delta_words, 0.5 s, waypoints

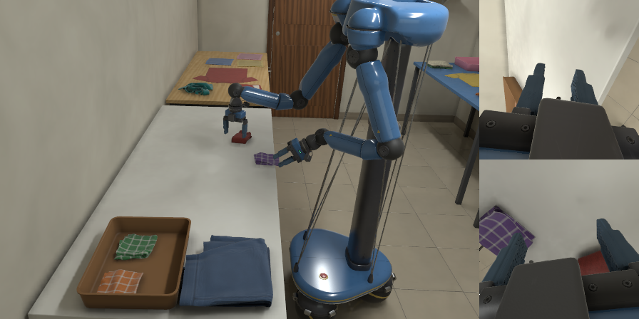R -8 813 1890, 0 100 0, -88 0 47, 94. L 190 828 1623, -83 56 5, 56 83 -3, 37. Base. Camera 950, 1 45 89, 100 -2 0

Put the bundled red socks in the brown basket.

R right 0 L right 0 B478392500
